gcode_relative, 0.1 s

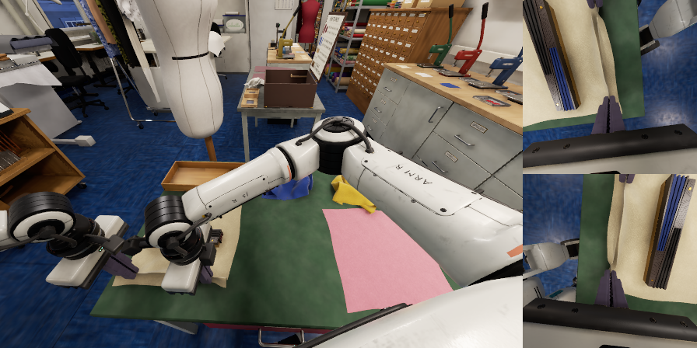R 327 64 808, 0 0 -100, 94 -34 0, 2. L 397 251 806, 1 0 -100, -94 34 -1, 2. Base. Head -17 43. Camera 149 -25 1298, 70 -22 -68, -30 -95 0

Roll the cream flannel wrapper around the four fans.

T1 G91 G1 X4.3 Y-1.4 Z7.6 A0.0 B0.0 C0.0 S1.1
T2 G91 G1 X2.9 Y-1.1 Z6.7 A0.1 B0.4 C0.0 S1.5
